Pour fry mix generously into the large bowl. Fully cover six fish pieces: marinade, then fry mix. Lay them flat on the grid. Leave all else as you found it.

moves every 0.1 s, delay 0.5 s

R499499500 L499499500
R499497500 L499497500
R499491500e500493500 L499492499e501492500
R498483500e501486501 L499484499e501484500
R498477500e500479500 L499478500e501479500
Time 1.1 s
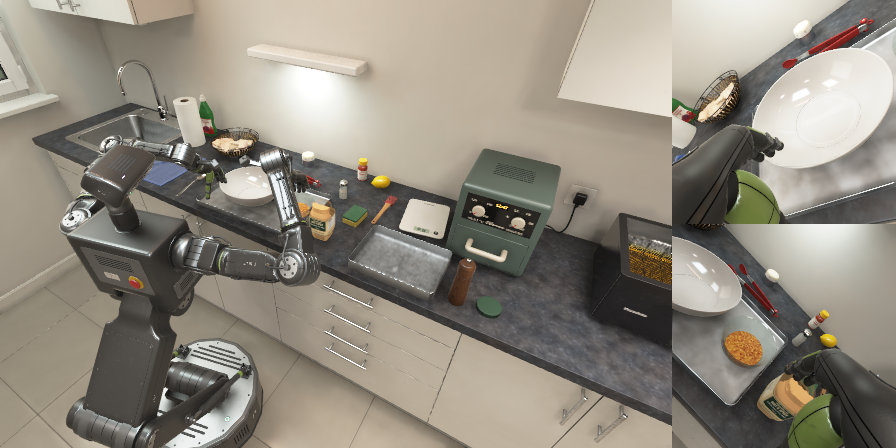C539 R464669490500600500530500595096t515488623i521606624m504606625r487607622l472604602e477663408 L386698547500600500470500404096t515512623i521394624m504394625r487393622l472396602e305656547

R498474500e498474498 L498474500e501477499
R499474500e498475499 L498474500e501477499
R499477499e500480500 L499477500e501479500
R499479499e501483501 L499480500e501480500
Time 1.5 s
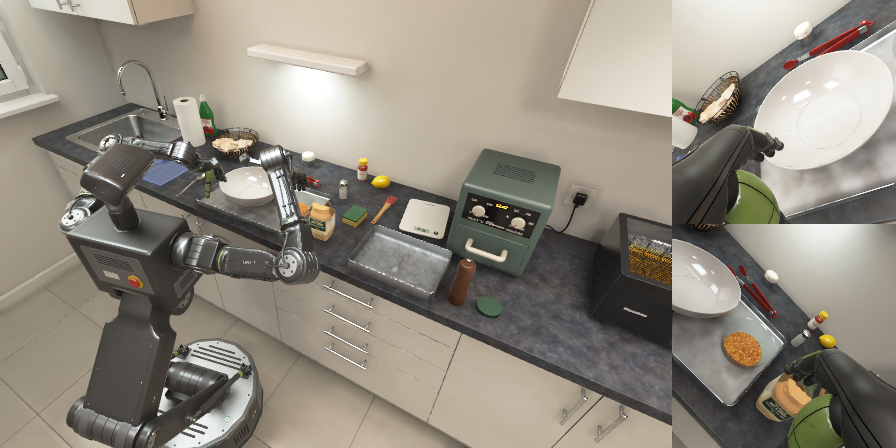C539 R464666490500600500531500595096t515488623i521606624m504606625r487607622l472604602e476661407 L386695547500600500470500404096t515512623i521394624m504394625r487393622l472396602e305655547

R499480500e501483501 L499481499e501481500
R498481500e501483500 L499481499e501481500
R498479500e500481500 L499479500e501480500
R498480500e501482500 L498480500e501481500
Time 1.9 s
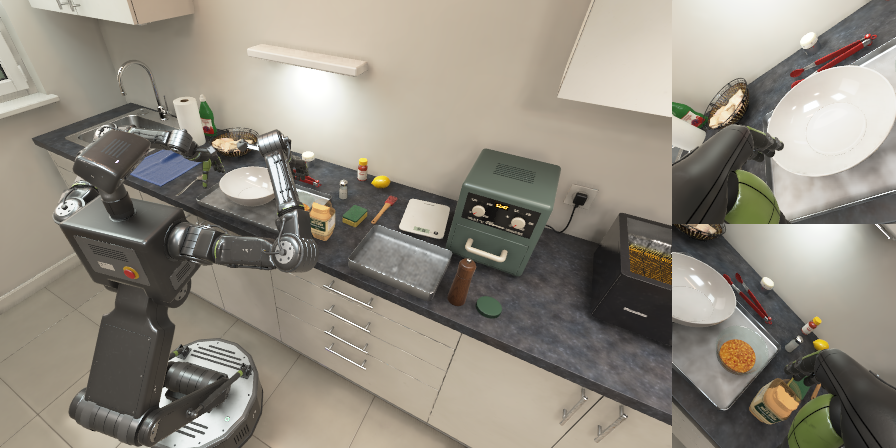C539 R464656491500600500530500595096t515488623i521606624m504606625r487607622l472604602e476650407 L386684547499600500470500404096t515512623i521394624m504394625r487393622l472396602e305645546

R499481499e501483501 L498481499e501481500
R499484499e503488502 L499484499e501482501
R498490499e504494502 L499490499e501488501
hold
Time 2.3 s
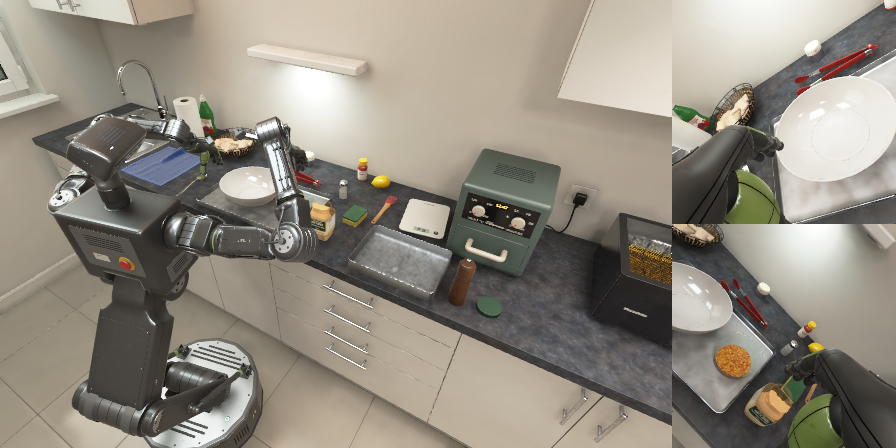C539 R464647491500600500530500595096t515488623i521606624m504606625r487607622l472604602e476642407 L386676547500600500470500404096t515512623i521394624m504394625r487393622l472396602e305636546

hold
L498499499
hold
hold
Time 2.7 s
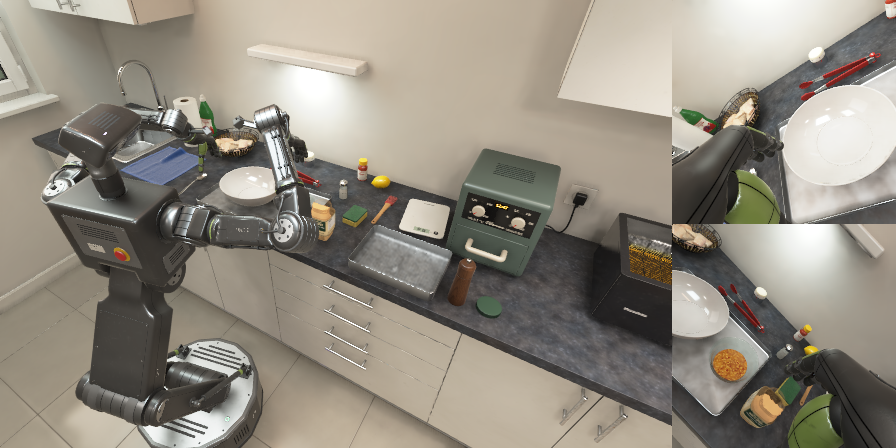C539 R464640491500600500531500595096t515488623i521606624m504606625r487607622l472604602e476634407 L386669547500600500471500404096t515512623i521394624m504394625r487393622l472396602e305628546

R499502511504504504500 L485499501500501500500
R500507524509508508500 L470499502499502500500
R499512535513511512500 L456499504498504500500
R498514541516513514500 L448499505498505501500
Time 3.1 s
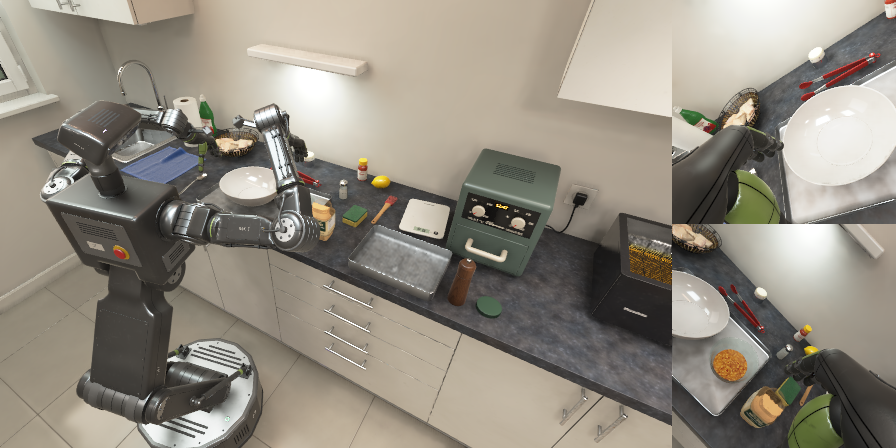C539 R464640491500600500530500595096t515488623i521606624m504606625r487607622l472604602e477634408 L386668547500600500470500404096t515512623i521394624m504394625r487393622l472396602e305627547

R498515543517513515500 L445499504498504501500e444507489
R498515542517513515500e511535523 L445499503498504501500
R499516542517514515500e506522516 L445498504498505501500
R500516542516515515500 L446499504498505502500
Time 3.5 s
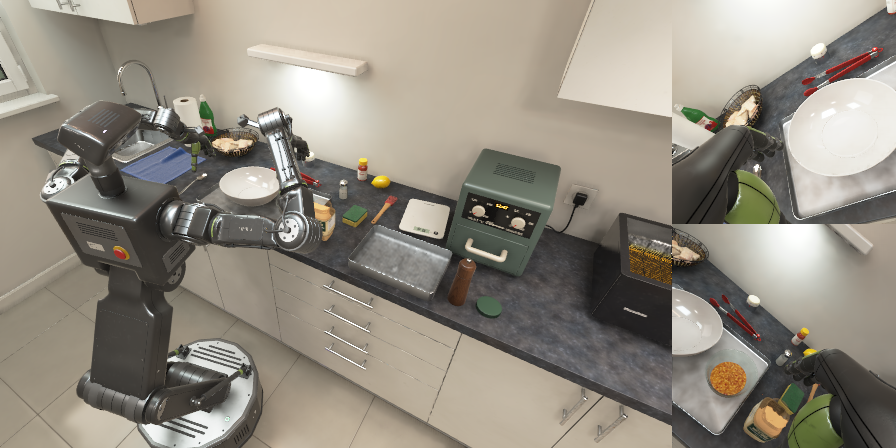C539 R464642498492599510538494592096t515488623i521606624m504606625r487607622l472604602e478636409 L378668548499600499468499405096t515512623i521394624m504394625r487393622l472396602e299628547

R499515540515514514500e495464495 L448499504498504501500
R498515539515512513500e491434486 L451500504498504501500
R492517544516512513500e492427502 L453498502499504501500
R487521549517511515500 L454499502499504501500
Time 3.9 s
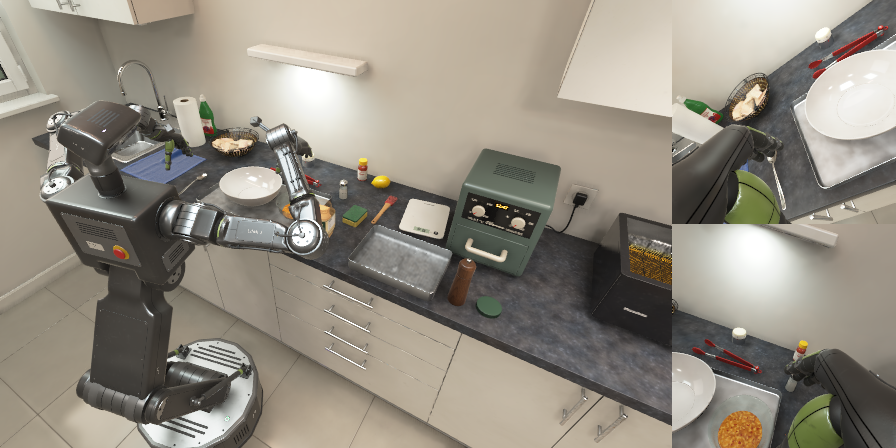C539 R464650519475589537559484579096t515488623i521606624m504606625r487607622l472604602e483648417 L354669551498600496462496408096t515512623i521394624m504394625r487393622l472396602e273632543

R486522551517510516500 L456499504498504501500
R488523549517511516500 L457500503498504501500
R492521545516511516500 L458500501498504501500
R495515536514510513500 L464499499499503501500
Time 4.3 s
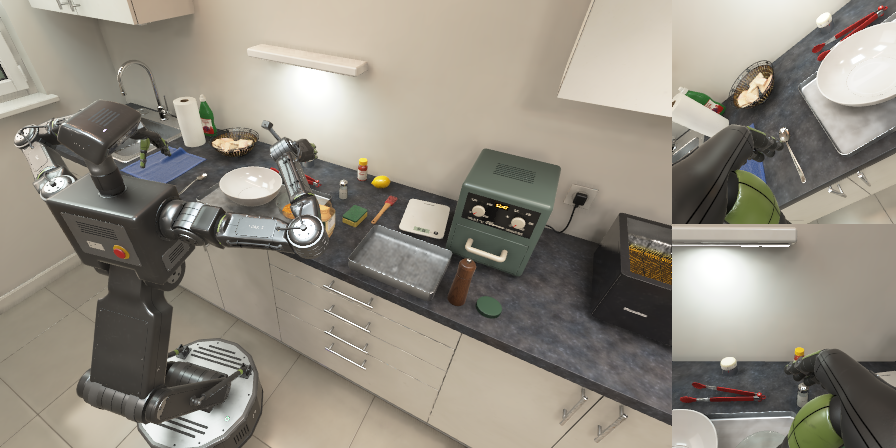C539 R467654533470575559576481562096t515488623i521606624m504606625r487607622l472604602e483647418 L332668552496600493456492411096t515512623i521394624m504394625r487393622l472396602e251640531

R497509525510508509500 L472499497499502501500
R497506519508506507500e501512528 L477499495499502501500
R498506518508506506500e504527524 L478499495499502501500
R500505516506506506500e504530519 L476499495499503501500
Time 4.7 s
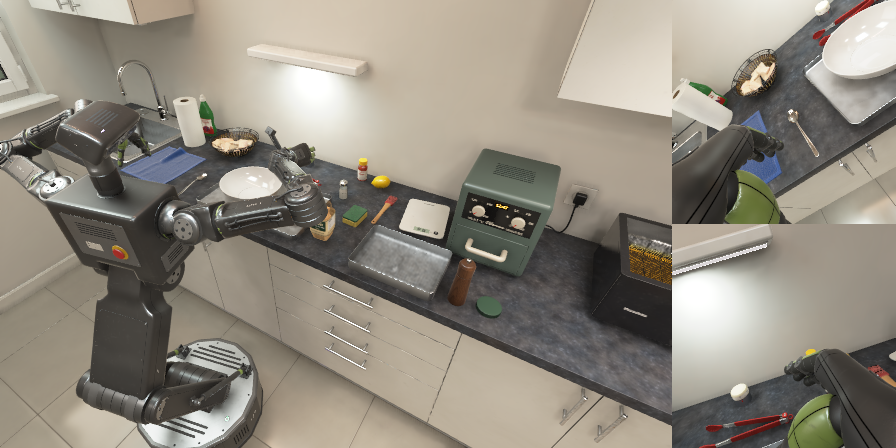C539 R464662553469553579588485544096t515488623i521606624m504606625r487607622l472604602e483632430 L312669554494599491450490414096t515512623i521394624m504394625r487393622l472396602e237646516

R501503509e502518510 L466499492498504501500
R501500501501501501500 L461499489498505501500
L474499491
R499498498
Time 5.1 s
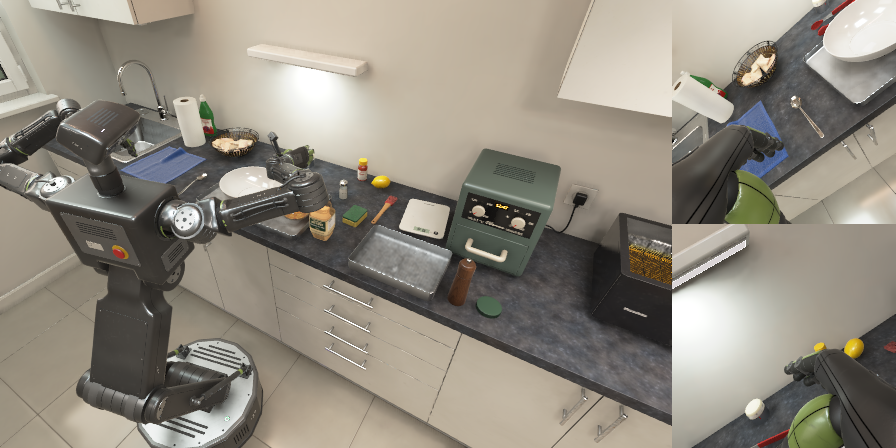C539 R463665564472537588594491534096t515488623i521606624m504606625r487607622l472604602e483634447 L300669553493599490448488416096t515512623i521394624m504394625r487393622l472396602e230650505

hold
hold
hold
hold
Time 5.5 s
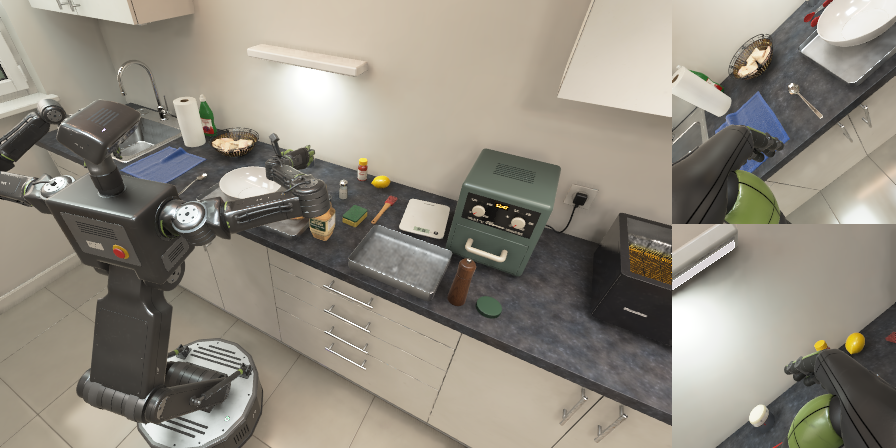C539 R463667569475531592596495528096t515488623i521606624m504606625r487607622l472604602e484642452 L285669550491599488443485419096t515512623i521394624m504394625r487393622l472396602e226653494

R499497497
L500498497
L500498498
hold
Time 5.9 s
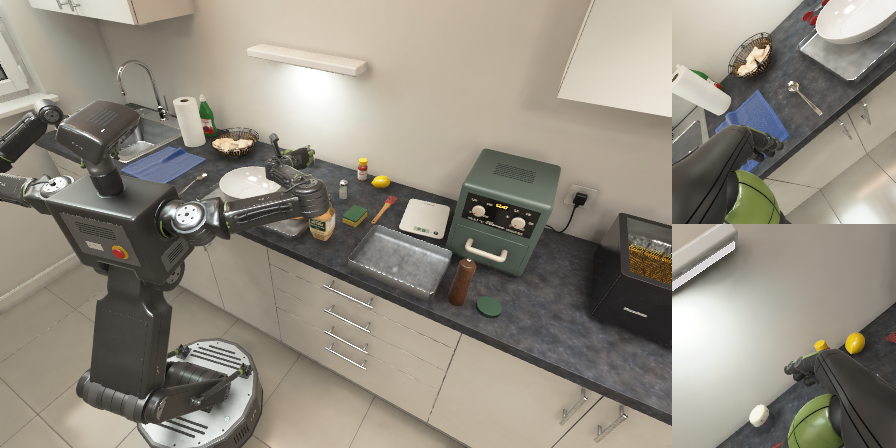C539 R463667569475531592596495528096t515488623i521606624m504606625r487607622l472604602e484642452 L284669550491599487443484420096t515512623i521394624m504394625r487393622l472396602e225653492

hold
hold
B499501496
B498505486
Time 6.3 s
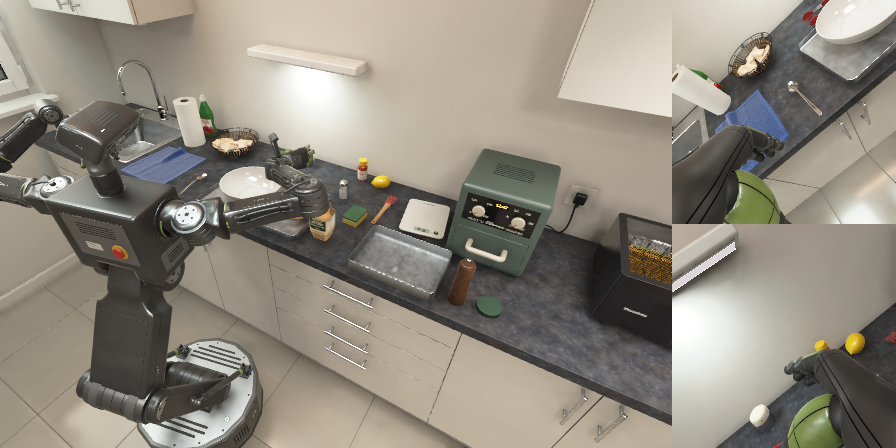C539 R463666569475531592596495528096t515488623i521606624m504606625r487607622l472604602e484642452 L284669549491599487443484420096t515512623i521394624m504394625r487393622l472396602e225653492

B495510473
B493515460
B491520449
B490524440
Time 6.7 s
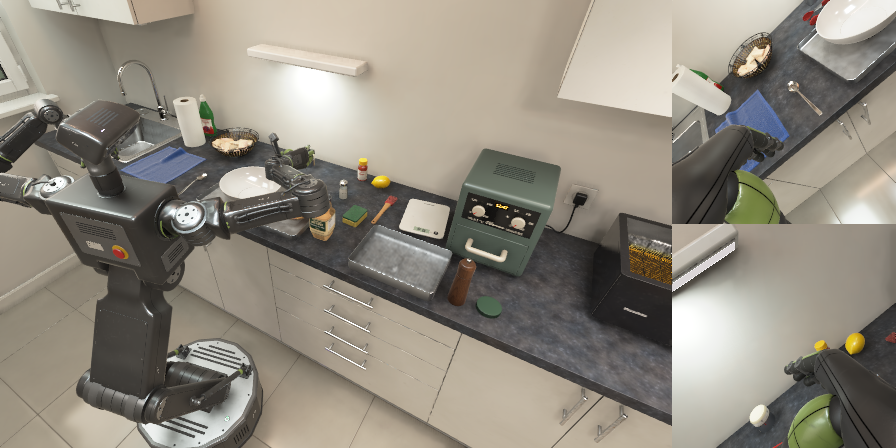C539 R463666569475531592596495528096t515488623i521606624m504606625r487607622l472604602e484642452 L284669549491599487443484420096t515512623i521394624m504394625r487393622l472396602e225653492

B490526433
B489527429
B489528427
B489527428
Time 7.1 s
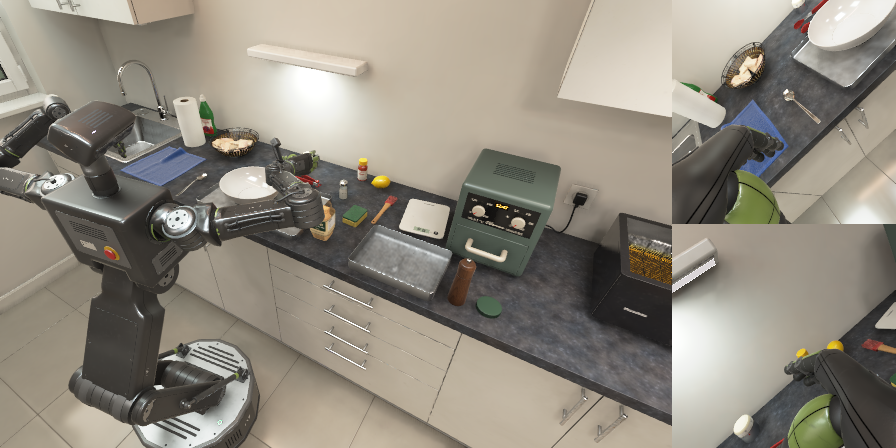C539 R469667556484531594598495519096t515488623i521606624m504606625r487607622l472604602e480642441 L290668554490599488435484425096t515512623i521394624m504394625r487393622l472396602e225653501

B489526431
B490524437
B491521446
B493516456
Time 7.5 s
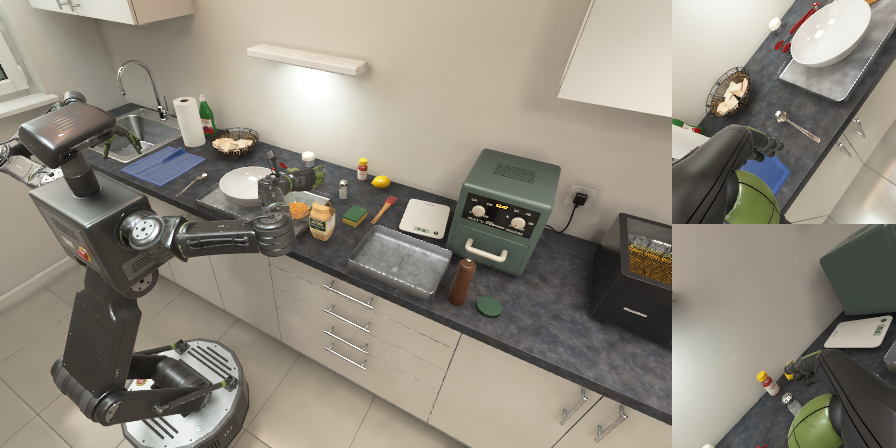C539 R477666529503531595600495498096t515488623i521606624m504606625r487607622l472604602e464642415 L300669565488599491421484441096t515512623i521394624m504394625r487393622l472396602e226653525

B495512468
B497507481
hold
hold
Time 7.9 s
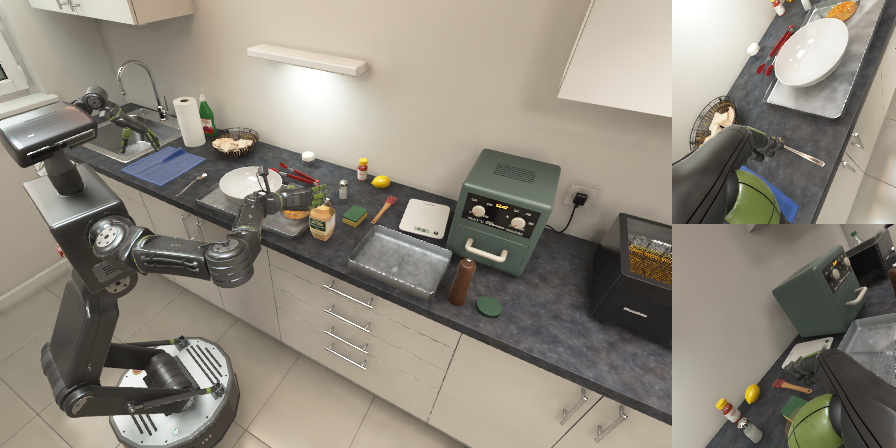C539 R479666501523531592597495478096t515488623i521606624m504606625r487607622l472604602e442642391 L313669572486599493411484458096t515512623i521394624m504394625r487393622l472396602e233653549

hold
hold
hold
hold
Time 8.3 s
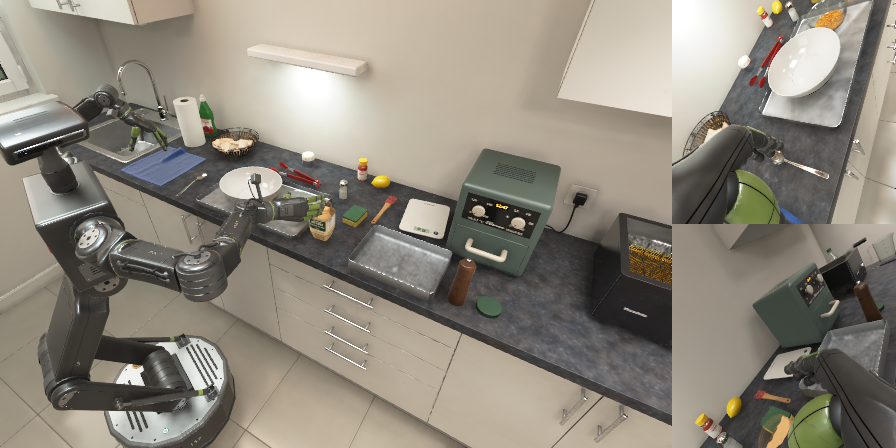C539 R478666490531531590595495470096t515488623i521606624m504606625r487607622l472604602e430642381 L319669575485599495407484466096t515512623i521394624m504394625r487393622l472396602e239653560

hold
R501498497
R503497494499501499500
R504497492499501498500
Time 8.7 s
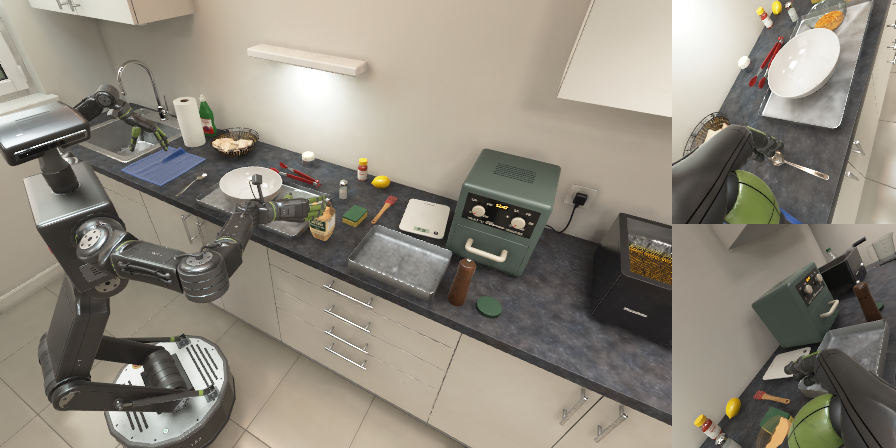C539 R479667490530531590595495470096t515488623i521606624m504606625r487607622l472604602e430642381 L320669574485599495407484466096t515512623i521394624m504394625r487393622l472396602e239653560

R505496490499501497500e497497496
R507494487498502497500e496494495
R508493484498503497500e495495493
R509493482498503496500e494496491
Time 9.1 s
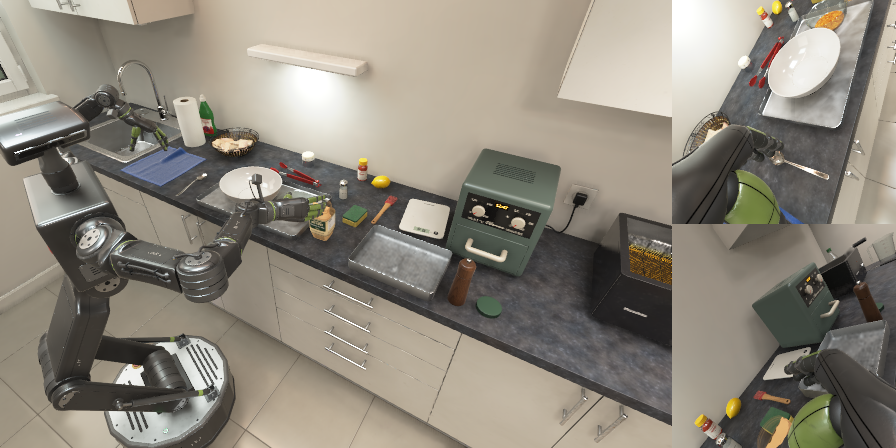C539 R479666489531531590595495470096t515488623i521606624m504606625r487607622l472604602e430642381 L320669574485599495407484466096t515512623i521394624m504394625r487393622l472396602e239653560

R511493480497503496500e493495490
R512492477497504496500e492495488
R512492475497504495500e491497486
R511492474497504495500e490498485
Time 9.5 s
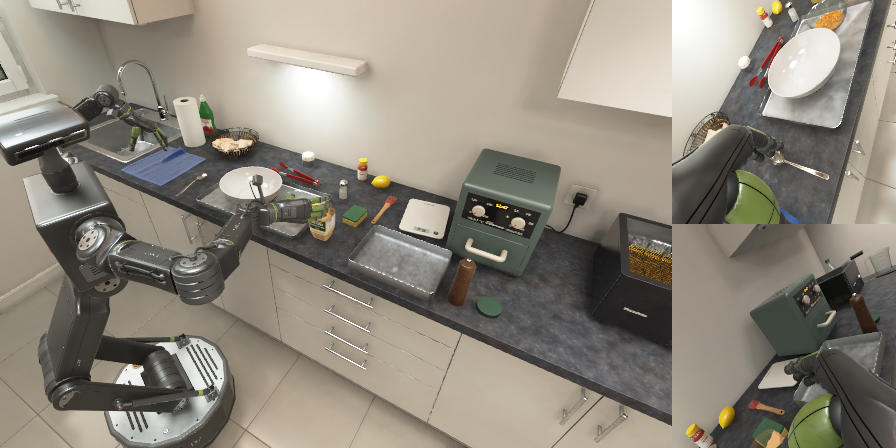C539 R482664485534532588594490467096t515488623i521606624m504606625r487607622l472604602e429641379 L320668574485599495407484466096t515512623i521394624m504394625r487393622l472396602e239653560

R511494472497505496500e490499486
R511494471497505496500e489501484
R511495471497505497500e489503484
R510498471498505497500e489506484
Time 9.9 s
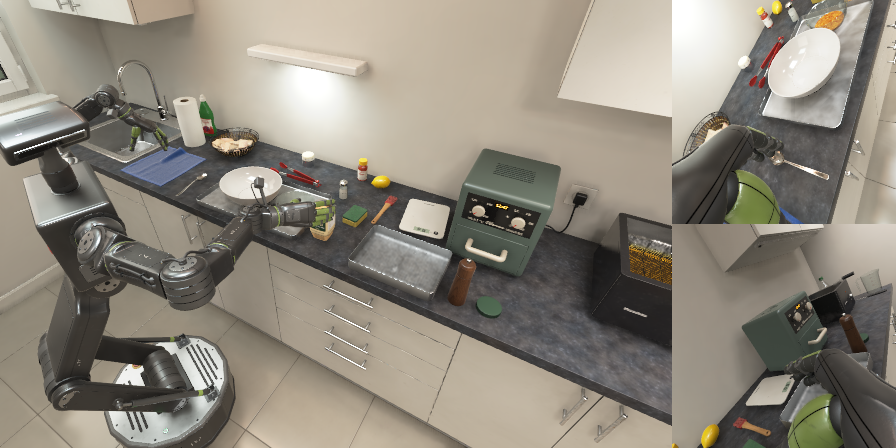C539 R487662476541533585591483463096t515488623i521606624m504606625r487607622l472604602e425639374 L320668574485599495407484466096t515512623i521394624m504394625r487393622l472396602e239653560

R509500472498504497500e489507485
R508501474498504498500e490510486
R506503476499504498500e491511488
R504506479499503499500e492513490
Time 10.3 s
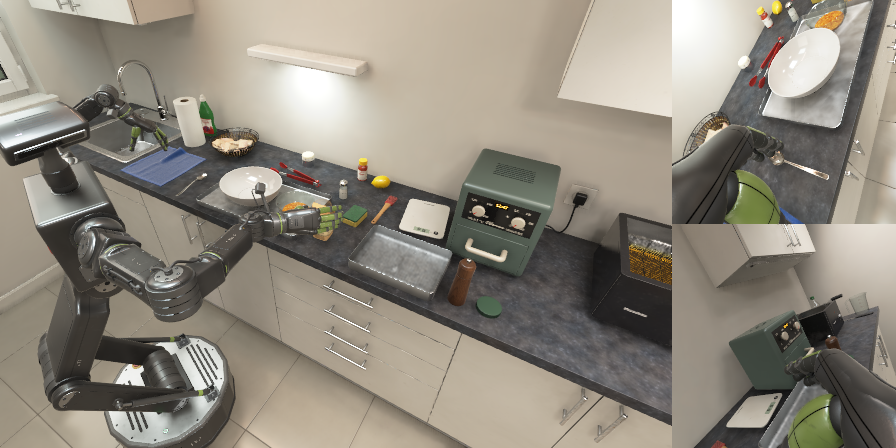C539 R492659463549535580587475458096t515488623i521606624m504606625r487607622l472604602e421638367 L319669574485599495407484466096t515512623i521394624m504394625r487393622l472396602e239653560

R503508484e493516491
R502509488e495517494
R501511493e497519496
R500512498501500500500e499521498
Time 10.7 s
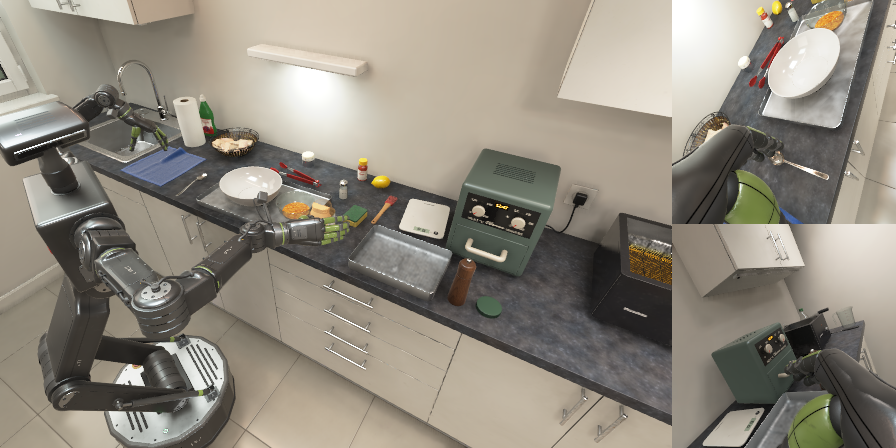C539 R496660451555535576583471453096t515488623i521606624m504606625r487607622l472604602e416642360 L320668574485599495407485466096t515512623i521394624m504394625r487393622l472396602e239653560

R499513502502500502500e500521500 Le501502501
R498513506504500503500e502521502
R498511512506499503500e505520506
R497513516507499505500e507522510
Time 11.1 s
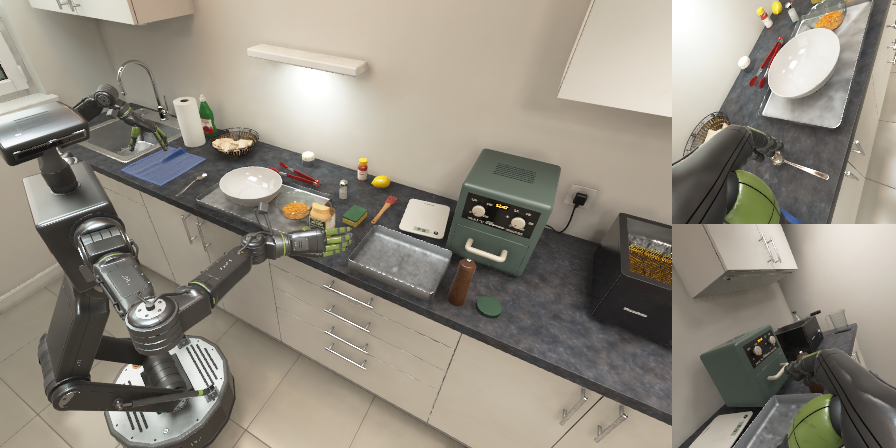C539 R498664444557535574582470452096t515488623i521606624m504606625r487607622l472604602e413649356 L320668574485599495407485466096t515512623i521394624m504394625r487393622l472396602e239653560

R496510520508500505500e509519512
R495510524508499506500e511516515
R494507528508498505500e512515517
R493505529507498505500e512512517
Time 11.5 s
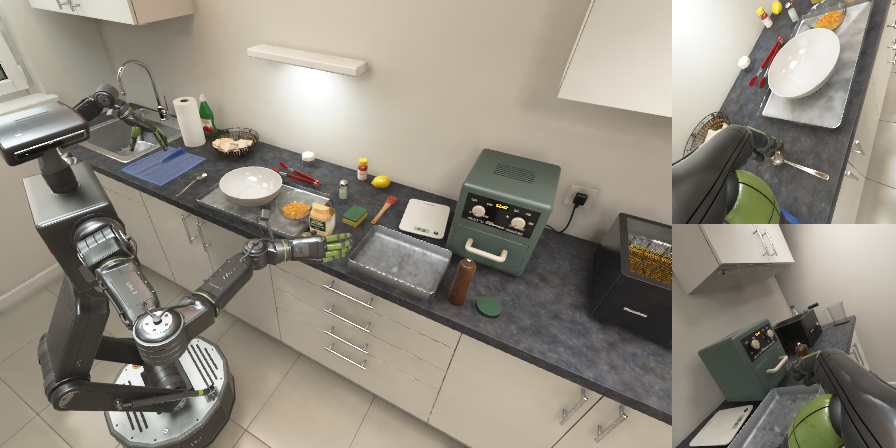C539 R498669445556534576583474451096t515488623i521606624m504606625r487607622l472604602e413658356 L319668574485599495407485466096t515512623i521394624m504394625r487393622l472396602e239654560

R491502531506498505500e513509519
R490500532505497504500e513505519
R489498531504496503500e513501520
R489496530503496502500e512500519
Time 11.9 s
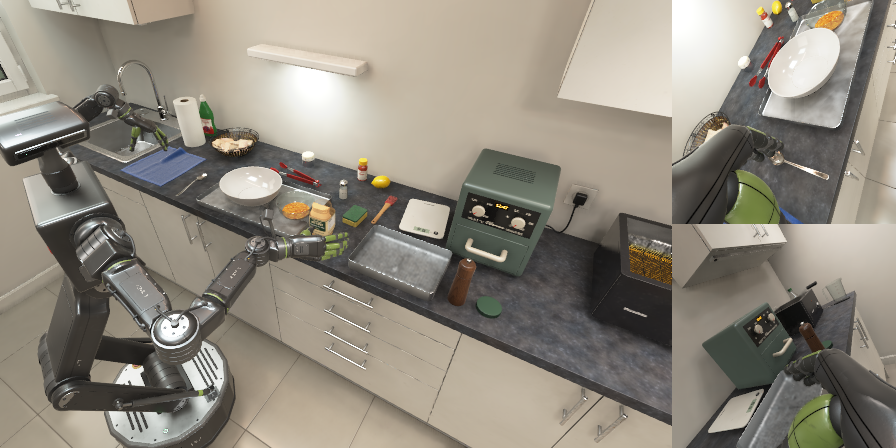C539 R496675456551528581586487450096t515488623i521606624m504606625r487607622l472604602e417666361 L320669574485599495407484466096t515512623i521394624m504394625r487393622l472396602e239653560

R489495529503496501500e512499520
R489494526502497501500e511497518
R489493524501497501500e509497515
R489493521501497500500e508495514
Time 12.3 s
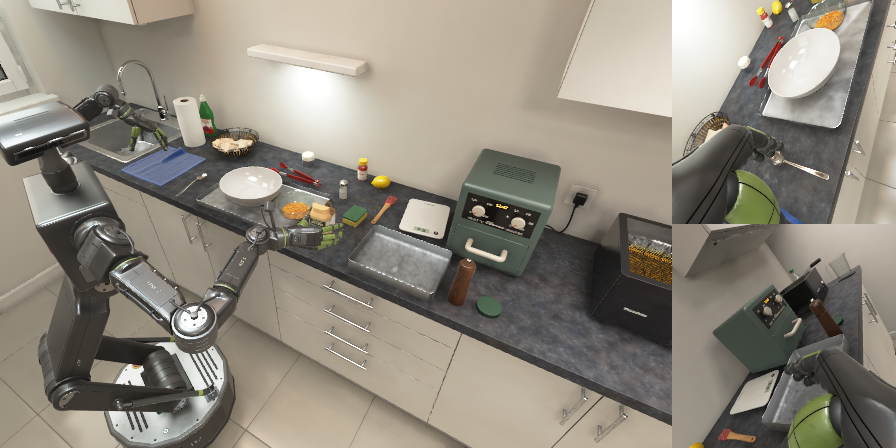C539 R493676469547525585588497452096t515488623i521606624m504606625r487607622l472604602e422671370 L320668574485599495407484466096t515512623i521394624m504394625r487393622l472396602e239653560

R490493519501497499500e507494512
R491493516500497499500e506494510
R493494513500498500500e505495509
R494495510500499500500e504496507
